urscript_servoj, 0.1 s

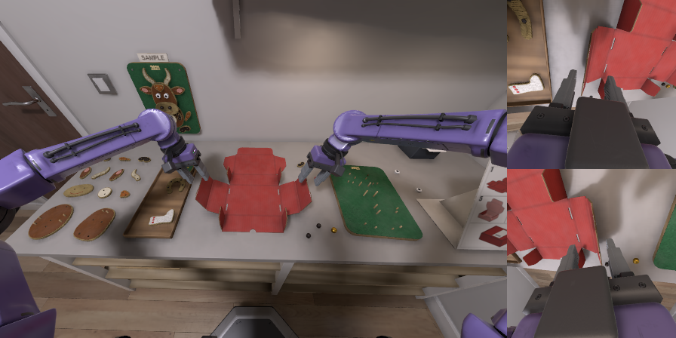R joints 146 31 25 100 -9 -66 40, 516 -192 127, 1 29 -96, -2 -96 -29, 50. L joints 114 51 71 97 -35 -92 67, 524 192 128, -1 -28 -96, -2 -96 28, 50. Torso joints 643. Base. Head 0 45. Camera 131 0 562, 71 0 -71, 0 -100 0
servoj([2.5481, 0.5480, 0.4364, 1.7398, -0.1625, -1.1522, 0.7045]) # right
rq_move(118) # right
servoj([1.9868, 0.8973, 1.2321, 1.6844, -0.6152, -1.6130, 1.1655]) # left
rq_move(118) # left
set_torso([0.643])
set_base([0.000, 0.000, 0.0000])
set_head([0.0001, 0.7862])

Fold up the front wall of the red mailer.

servoj([2.5777, 0.4430, 0.4402, 1.7126, -0.1469, -1.2219, 0.7877]) # right
servoj([2.0419, 0.8203, 1.2142, 1.6659, -0.6035, -1.7032, 1.2658]) # left
set_base([0.000, 0.000, 0.0005])
